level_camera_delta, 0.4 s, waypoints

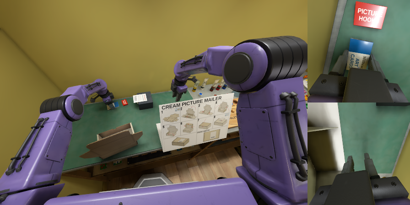R 147 495 458, 0 100 1, -39 -1 92, 30. L -331 643 511, 10 99 4, 40 0 -92, 54. Base. Head -5 50. Camera 1517, 0 77 64, 100 0 0

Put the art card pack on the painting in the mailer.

R500500500 L500456500500500500495 B500500500
